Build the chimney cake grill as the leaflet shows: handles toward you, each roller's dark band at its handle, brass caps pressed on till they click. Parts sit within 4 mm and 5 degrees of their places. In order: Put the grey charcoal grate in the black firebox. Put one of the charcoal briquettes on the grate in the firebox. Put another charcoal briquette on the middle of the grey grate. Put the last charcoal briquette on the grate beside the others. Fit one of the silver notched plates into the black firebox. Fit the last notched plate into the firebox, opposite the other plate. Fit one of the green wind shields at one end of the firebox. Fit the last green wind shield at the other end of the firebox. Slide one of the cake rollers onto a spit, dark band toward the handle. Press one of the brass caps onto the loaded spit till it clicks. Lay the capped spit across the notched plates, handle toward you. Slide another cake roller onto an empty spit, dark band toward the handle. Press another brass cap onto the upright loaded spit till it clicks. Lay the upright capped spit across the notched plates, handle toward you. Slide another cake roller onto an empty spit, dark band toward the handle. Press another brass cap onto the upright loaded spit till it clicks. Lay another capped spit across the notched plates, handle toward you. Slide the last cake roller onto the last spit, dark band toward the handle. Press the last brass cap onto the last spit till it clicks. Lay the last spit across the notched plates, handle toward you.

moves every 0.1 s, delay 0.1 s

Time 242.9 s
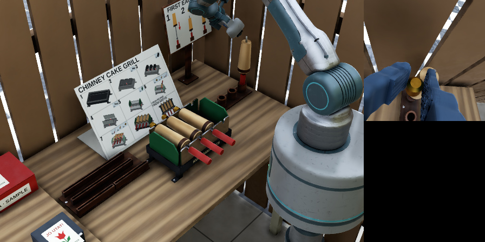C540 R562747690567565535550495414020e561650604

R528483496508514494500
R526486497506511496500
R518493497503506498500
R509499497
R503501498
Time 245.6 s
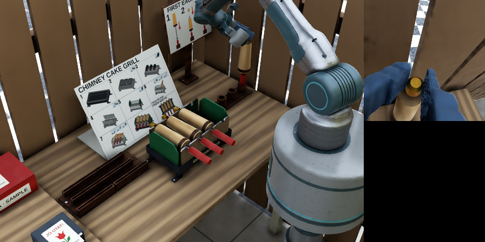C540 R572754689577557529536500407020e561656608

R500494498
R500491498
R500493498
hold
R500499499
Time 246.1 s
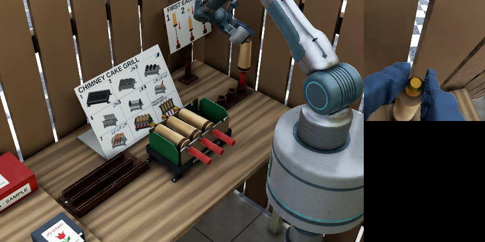C540 R572752689576558529535500407020e562654608

hold
R501500499
R501505499
R500509498
R500507498
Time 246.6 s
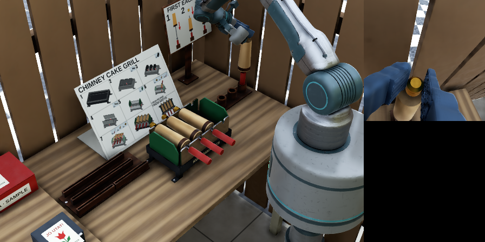C540 R572752689576558529535500407020e561655608

hold
R501500499500500500500
hold
R501501499500500500515
hold
hold
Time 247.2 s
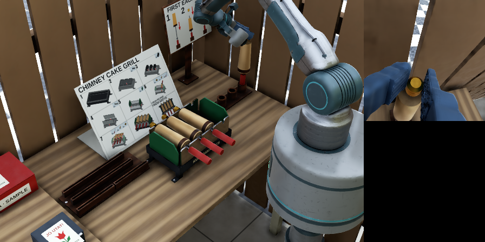C540 R572754689576558529536500407020e561656608

hold
hold
hold
R500498498
R501488497
R502477496501500501500
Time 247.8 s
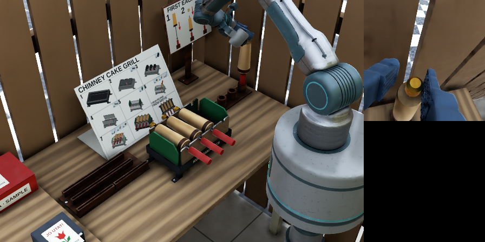C540 R572754689577558529536500407036e561656608

R502470496503499506500
R503470498505498511500
R508480498505498514500
R511495498504498515500
R512508497504499517500
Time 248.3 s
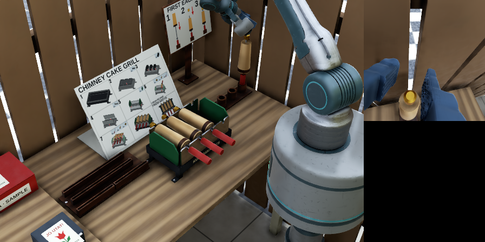C540 R574741688567565534537510408036e568641601

R511516496503499519500
R510520495502499519500
R509520495502500519500
R509520494503502520500
R509519493503502520500
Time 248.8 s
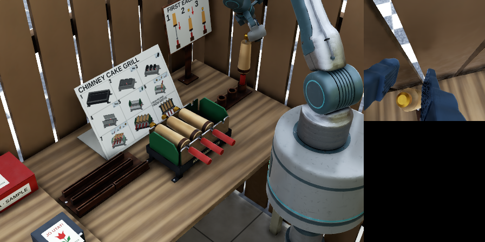C540 R579749687543581540532527409036e580632597

R509517490502503519500
R508515487502503519500
R505513484502504519500
R502512483501504519500
R499515485501503519500
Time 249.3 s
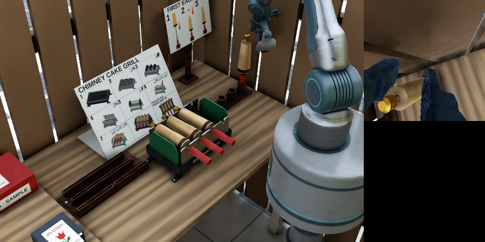C540 R583758681512590543512541410036e592626595

R497518489501503519500
R495520492501505519500
R495520495501505519500
R495521495501505519500
R495521496501505519500
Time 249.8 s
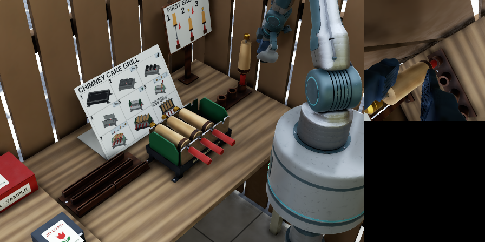C540 R581767677484588545490544411036e599630601

R495520498501506519500
R495519498501506519500
R495519498501506518500
R496518499501506518500
R496518500501507518500
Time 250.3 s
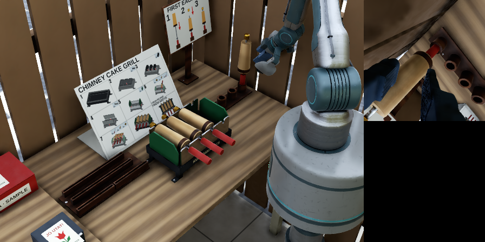C540 R578777676463579550468539414036e604638609

R496518500501507519500
R496518500501506519500
R497518500501506518500
R497518500502507518500
R496518500503507518500
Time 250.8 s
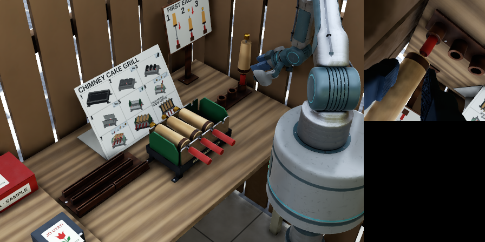C540 R576786677446562556446526420036e610654621

R496518501503506518500
R497517501503506518500
R497518501504506518500
R497519501504505518500
R496523502505504516500
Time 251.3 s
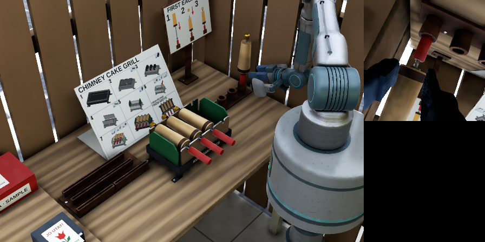C540 R573797678436537567430508429036e615681632

R496525502505503513500
R494521503503502508500
R494512504
R496505503
R499502501500500500500
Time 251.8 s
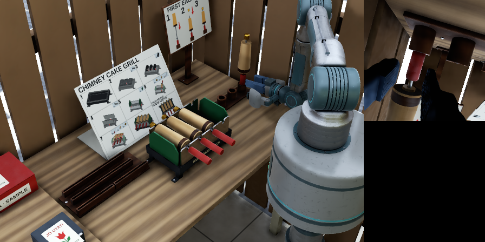C540 R571806680434522571427500432036e614697634

hold
R500500499
R499500499
R495502503
R490504509
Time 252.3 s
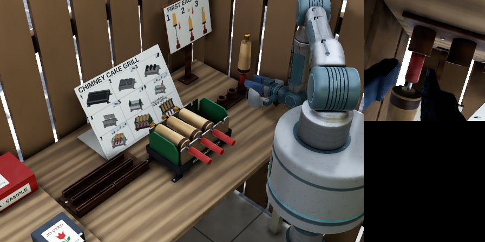C540 R570806681434522571427500432036e613698634

R485505514
R483505516
R485504514
R490504511
R496503508
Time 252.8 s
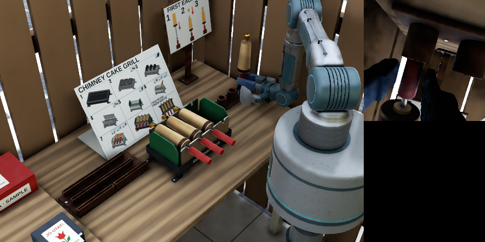C540 R563809689433522571427500432036e606700635

R500502506
hold
R501500500
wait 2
R500500499500500500464
hold
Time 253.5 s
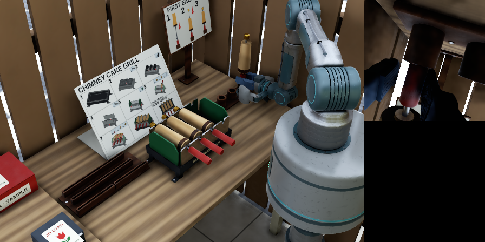C540 R562809691434522571427500432036e605701635

hold
hold
hold
hold
R500495498
R500486498
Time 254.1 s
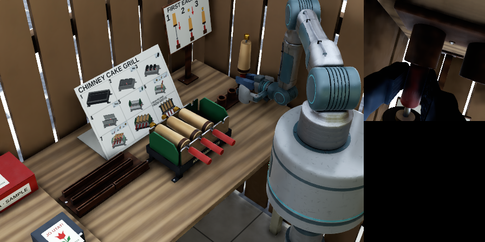C540 R562809691434523571427500432022e605701635

R500474498
R500465498
R499459494498499501500
R498457488495496503500
R496462482492493504500
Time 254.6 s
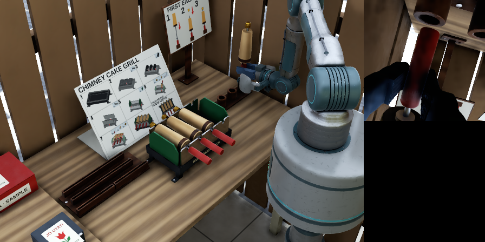C540 R561791689432524569428496431022e606682632

R495472476489490505500
R494482470487489506500
R493488467486489506500
R493492466486488505500
R493493466486488504500
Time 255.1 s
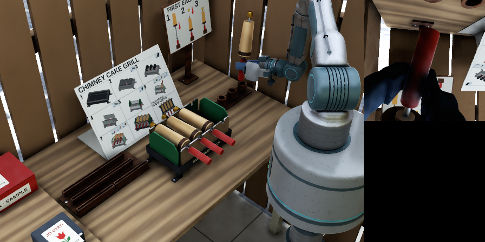C540 R558781674418531548443472423022e610668628

R494496465485488504500
R494497465486488503500
R494498465486488502500
R494498464486488501500
R494498464486487501500
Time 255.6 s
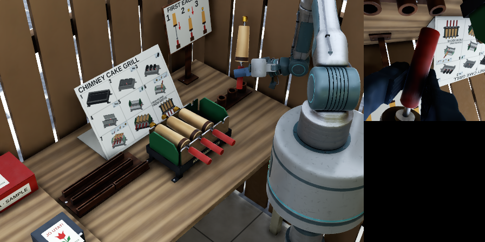C540 R554780658410536523460450423022e612664626

R495498464486487500500
R495498464486487499500
R495498463486488499500
R494498464486488498500
R494498464487487497500
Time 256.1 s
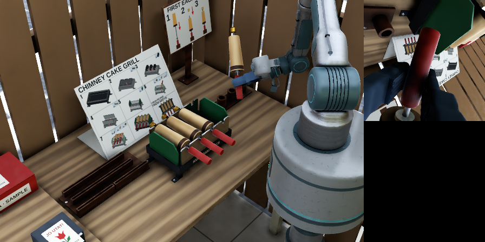C540 R551779639408539492476429434022e610661625

R495498464487487497500
R495499464487487496500
R495499463488487495500
R495499464489487495500
R496499464489487495500
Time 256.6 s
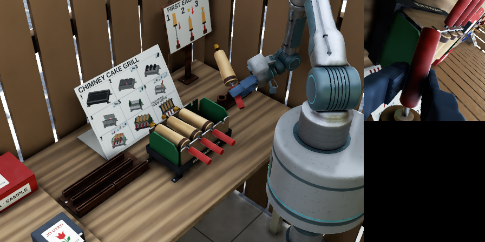C540 R547778618418540458483415450022e602660624

R496500464489487494500
R496500464489487493500
R496500464490487492500
R496503464491488493500
R495506463493490495500
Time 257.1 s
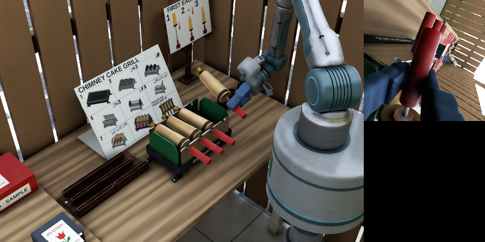C540 R545778601435539435481408464022e592661623

R496509470496494497500
R498512482499497498500
R500511492
hold
hold
